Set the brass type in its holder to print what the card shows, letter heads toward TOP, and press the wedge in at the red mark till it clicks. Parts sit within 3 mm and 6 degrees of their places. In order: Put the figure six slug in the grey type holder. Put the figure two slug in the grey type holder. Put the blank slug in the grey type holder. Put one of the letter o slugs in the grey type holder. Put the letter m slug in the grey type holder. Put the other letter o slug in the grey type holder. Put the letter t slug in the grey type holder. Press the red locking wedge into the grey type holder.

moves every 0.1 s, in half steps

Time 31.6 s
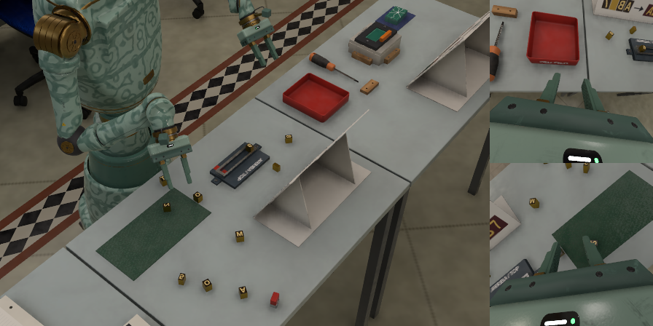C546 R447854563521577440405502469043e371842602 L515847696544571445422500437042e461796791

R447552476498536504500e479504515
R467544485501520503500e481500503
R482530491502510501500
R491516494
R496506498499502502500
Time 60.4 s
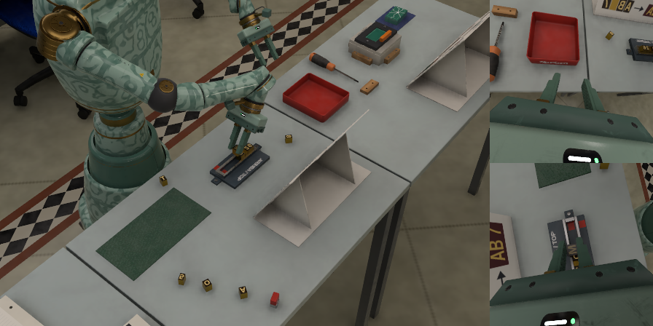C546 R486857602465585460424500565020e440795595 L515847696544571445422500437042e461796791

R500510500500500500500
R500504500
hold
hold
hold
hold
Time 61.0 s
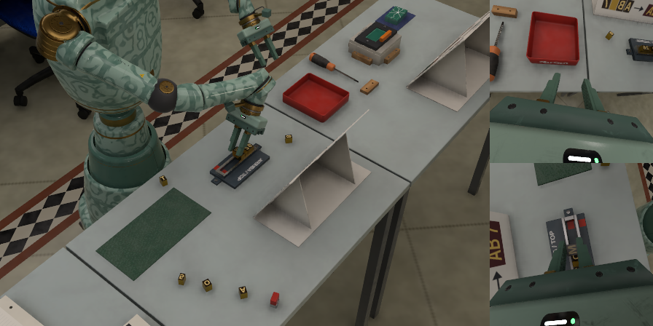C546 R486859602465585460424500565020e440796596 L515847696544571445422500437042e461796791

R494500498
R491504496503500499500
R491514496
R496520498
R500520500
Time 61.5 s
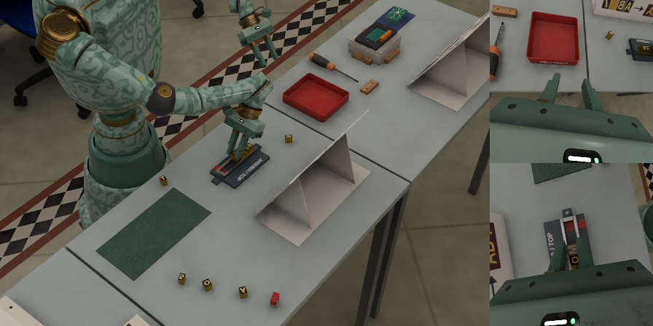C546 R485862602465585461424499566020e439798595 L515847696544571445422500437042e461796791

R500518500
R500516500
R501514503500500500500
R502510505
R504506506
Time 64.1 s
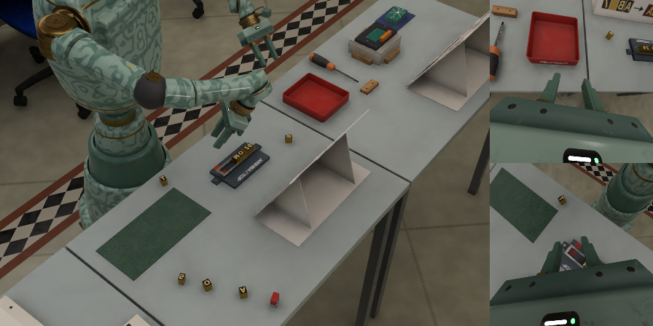C546 R471841596446584495491500600037e437776576 L515847696544571445422500437042e461796791

R454490479502582505500
R457490478503582503500
R462492476503580503500
R466494471503580503500
R470498468503580503500
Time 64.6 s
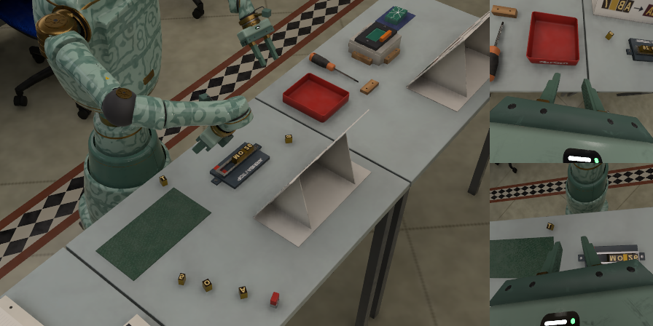C546 R462839589454582534560500580037e421773558 L515847696544571445422500437042e461796791

R471500465505580504500
R475502462506578502500e411500449
R481504458504578502503e408498456
R484506455504578500500e405500463
R485508451504578500500
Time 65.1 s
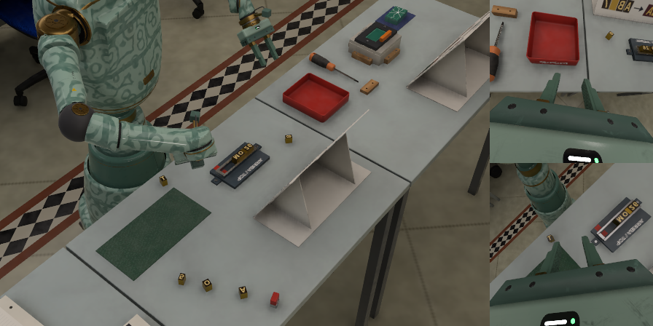C546 R457840578488580559598499521040e397774545 L515847696544571445422500437042e461796791

R486510445506578500500
R487512441504578500500
R491514438504578500500
R491514436505578498500
R493516432503578497500
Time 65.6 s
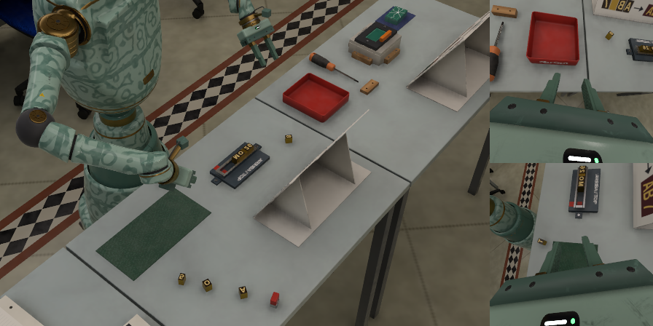C546 R454844562531578555587500451040e372774542 L515847696544571445422500437042e461796791

R493518428503578497500
R493518426503578497500
R492518425503576497500
R491516432502570496500
R492514445502556496503
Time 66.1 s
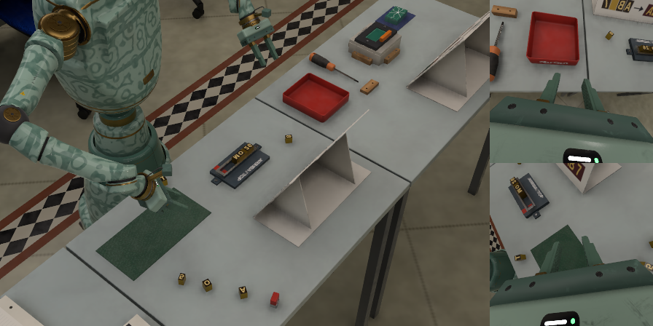C546 R452848543561576525538500408040e357773543 L515847696544571445422500437042e461796791

R494510463502540496500
R496506479501522498500
hold
hold
hold
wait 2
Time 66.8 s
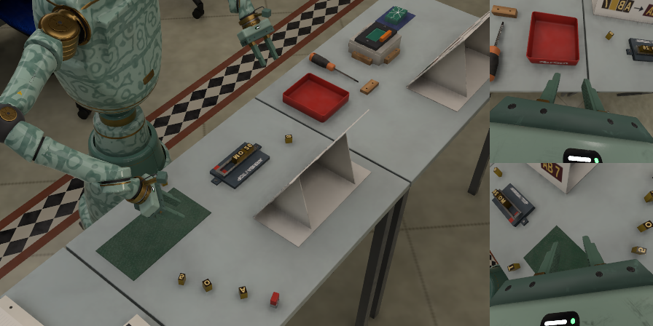C546 R451850539564575517525500403043e354772544 L515847696544571445422500437042e461796791

B500498501
B501492505
B501483510
B502473515
B503464519
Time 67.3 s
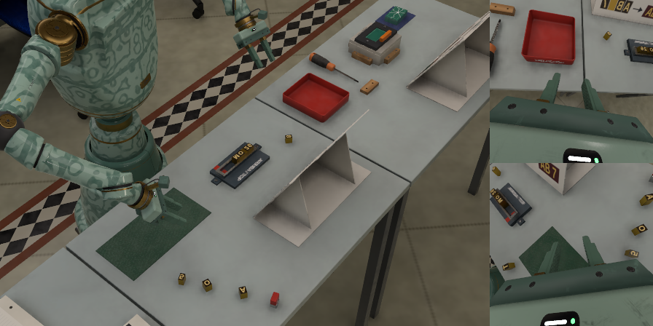C546 R452850533564575519528500404043e355772537 L512847692546571446425500434042e456796786

B504457523
B505451527
B505448529
B505444531
B505443532
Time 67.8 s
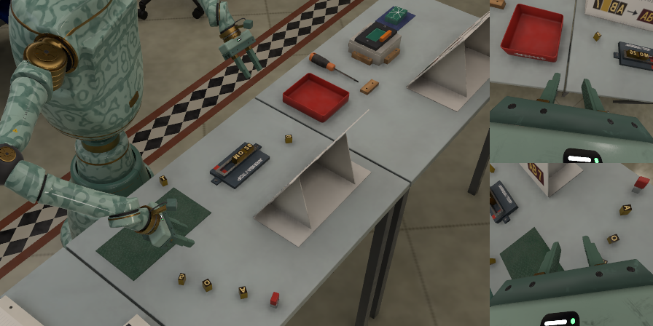C546 R458850515561575525538500408043e361772510 L501847679552571452432500427042e437796768

B506443532
B505446530
B504450527
B504455524
B504462521
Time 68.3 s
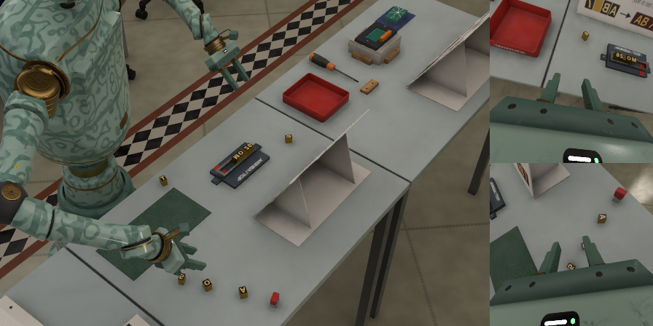C546 R466850498559575531547500412043e370773482 L492846666556571457439500420042e418796747

B503471516
R501498503 B501480511
B500489506
hold
hold
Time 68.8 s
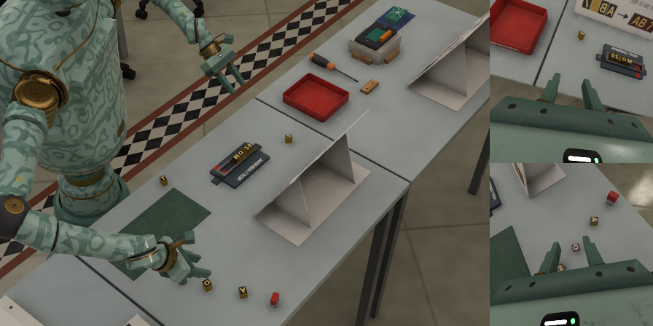C546 R468850494558575533550500413043e374772473 L489846662557571459442500419042e412796739

hold
hold
R500502500
R501518503
R505536504
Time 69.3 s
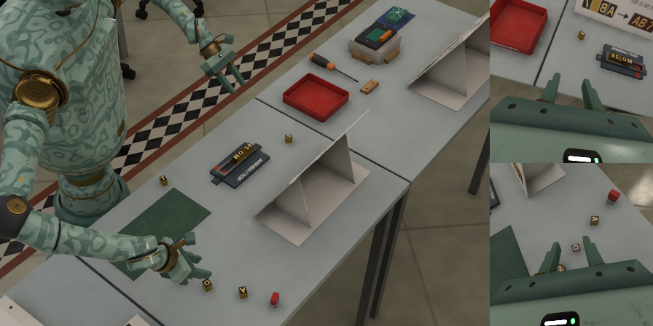C546 R469852494558575533550500413043e374773473 L489847662557571459442500419042e412796740

R505552504
R506558502
R502548501
R500528500
hold
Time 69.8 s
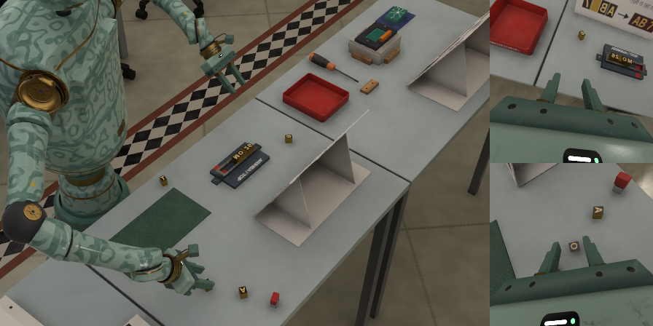C546 R469864495558575533550500413043e380779474 L489847662557571459442500419042e412796740

R500502500
R500500500
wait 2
R500504500
R503510499
R504516500
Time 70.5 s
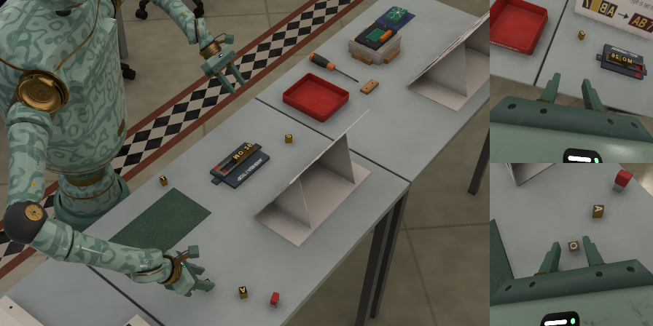C546 R470865495558575533550500413043e380780475 L489847662557571459442500419042e412796740

R503520497
R501516498499500502500
R501510498
hold
hold
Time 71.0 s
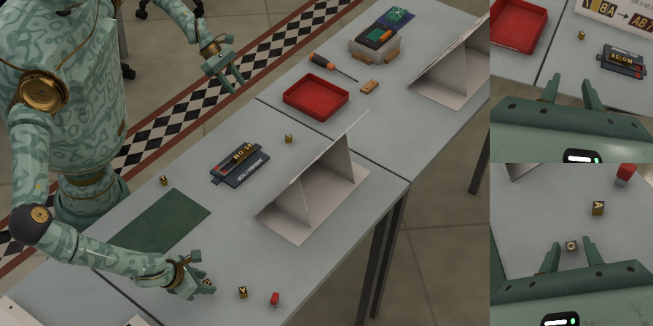C546 R470868494557575533550500413043e382782475 L489847662557571459442500419042e412796740

hold
R500500500500500500460
R500500500500498500460
R500500500500500500475
hold
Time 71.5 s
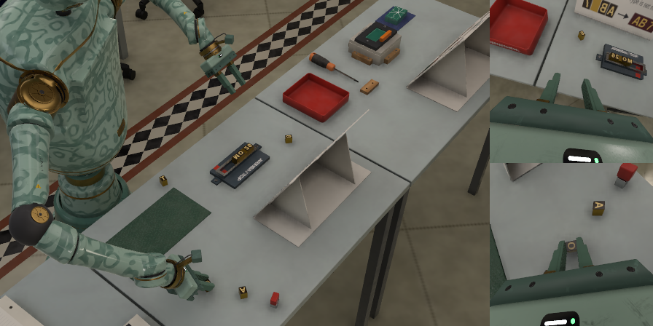C546 R470868494557575533550500414020e382782475 L489847662557571459442500419042e412796740

hold
hold
R498486499
R499468502
R501442509500498500500
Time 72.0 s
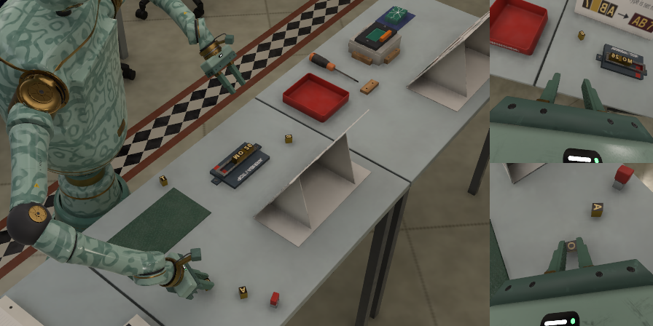C546 R470865494557575533550500413020e381780475 L489847662557571459442500419042e412796740

R502422522
R504422549500494500500
R508436577500492500500
R513462600500490500500e523486501
R515482618500490500500
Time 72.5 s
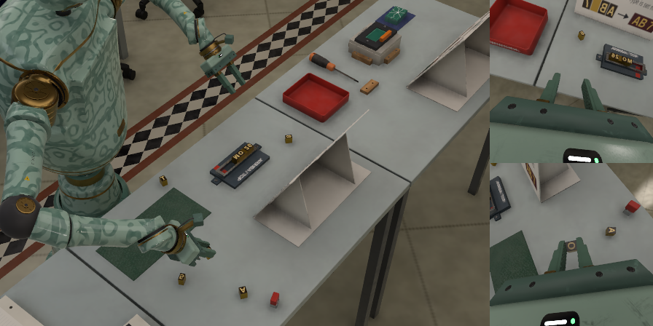C546 R472849509555576535554500416020e380773474 L489846662557571459442500419042e412796740

R514494624500488500500
R514498624500488500500
R514500624501488498500
R513500626501490498500
R515498627500490500500
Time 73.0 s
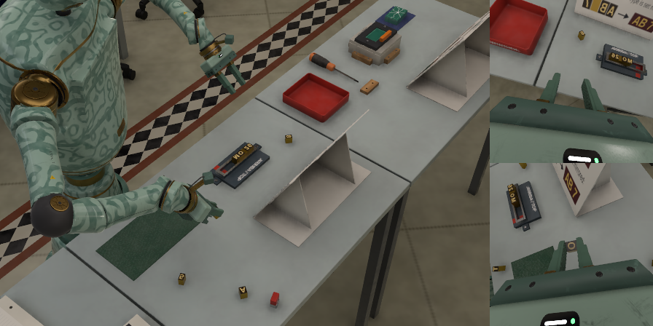C546 R476849542551575541563500422020e396778478 L489847662557571459442500419042e412796740

R515498623500490500500
R515498623502488501500e581528546
R514498624502488501500e583526555
R514498624500488500500e582526564
R513500622501490498500e575528570
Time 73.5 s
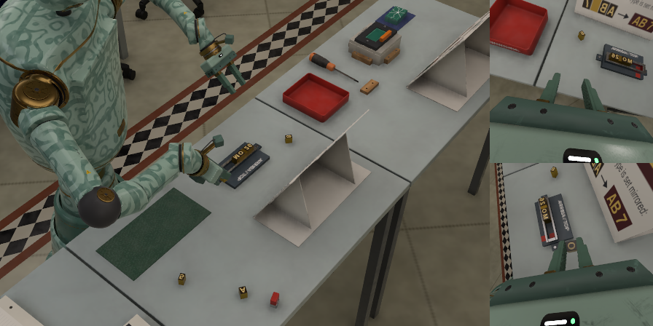C546 R480849575546576547571500429020e418786491 L489847662557571459442500419042e412796740

R513510611501490498500
R510522597500492500500
R507534572500494500500
R506538548
R502534527
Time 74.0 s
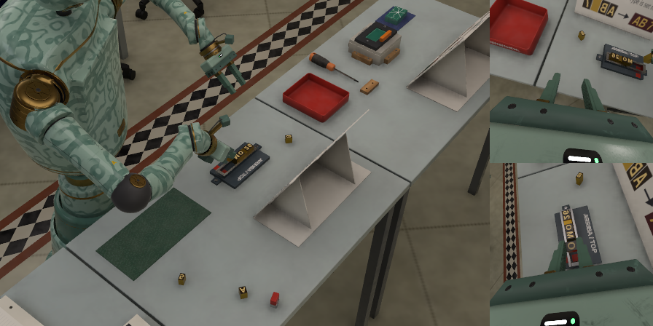C546 R483855599543575550575500434020e430794508 L489847662557571459442500419042e412796740

R501522513
hold
hold
R499500497
hold
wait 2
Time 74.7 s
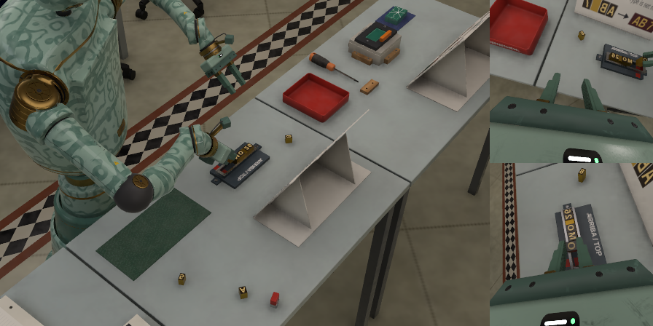C546 R483858600543575550575500434020e430797510 L489847662557571459442500419042e412796740

R504502502500498500500
R508504501502498501500
R508512501
R502518501
R499522502
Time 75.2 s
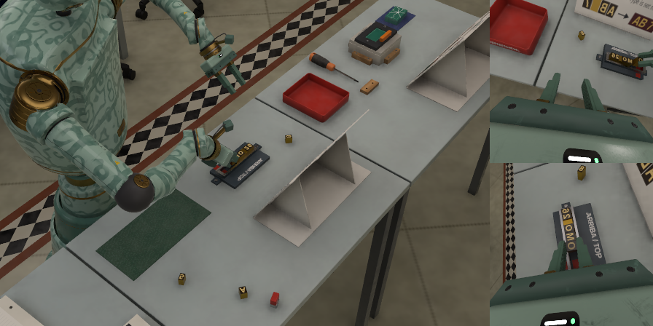C546 R485862600543575551576501435020e430798511 L489847662557571459442500419042e412796740

R497518501
R500516500
R500514500
R503510503
R505504504
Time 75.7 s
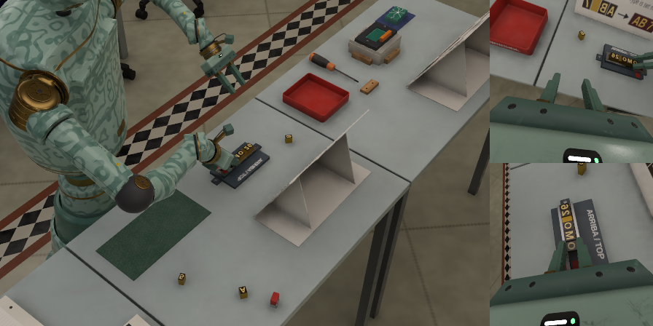C546 R485865601543575551576501435020e430800512 L489846662557571459442500419042e412796740

R503504503
hold
R500502500
hold
hold
hold
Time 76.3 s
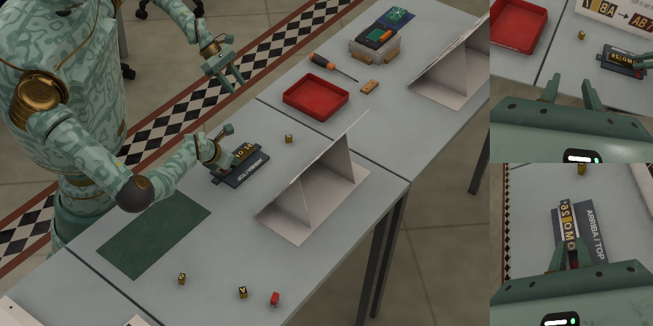C546 R485865601543575551576501435020e430800512 L489847662557571459442500419042e412796740

R500502500500500500514
hold
hold
hold
R500492500 L493500491501498503500
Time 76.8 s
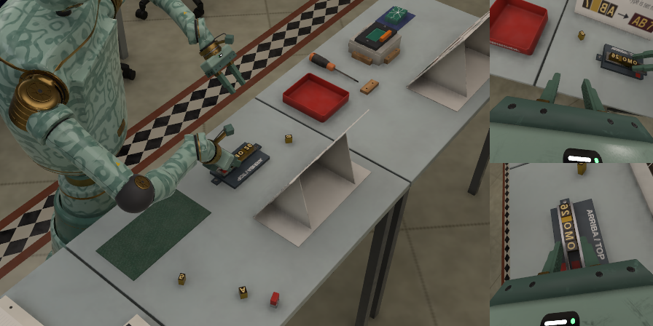C546 R485866601543575551576501435034e430800512 L489847662557571459442500419042e412796740

R498478499 L483502474504494506500
R499456493 L465506449508488512500
R499434482500502500500 L444508421511480520500
R502432458500508500500 L433508404515474528500
R504452422501514498500 L429508398518470531500
